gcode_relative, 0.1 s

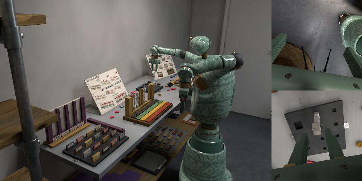R 563 -462 185, 0 -1 -100, -96 26 0, 32. L 175 564 275, 0 1 -100, 0 -100 -1, 110. Base. Camera 82 1841 839, 26 -90 -35, -96 -28 0

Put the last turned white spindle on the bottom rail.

T1 G91 G1 X-0.4 Y0.2 Z-10.9
